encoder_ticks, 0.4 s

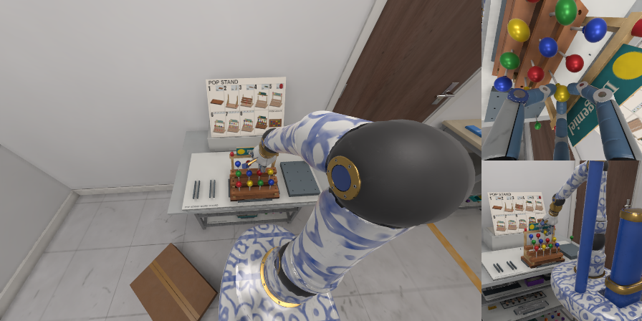R joints 13 0 17 134 -4 19 9, 468 28 193, 45 1 -89, 89 -2 45, 21, tips 0 -18 146, 17 9 146, -16 9 146. Torso joints 518. Base. Camera 17 146 738, 64 -4 -77, -7 -100 0
2191,2049,2245,3570,1998,2268,2154,21,0,-18,146,17,9,146,-16,9,146,518,0,0,2048

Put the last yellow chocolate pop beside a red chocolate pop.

2188,2064,2246,3569,1983,2263,2170,6,0,-10,142,5,2,140,-4,2,140,518,0,0,2048
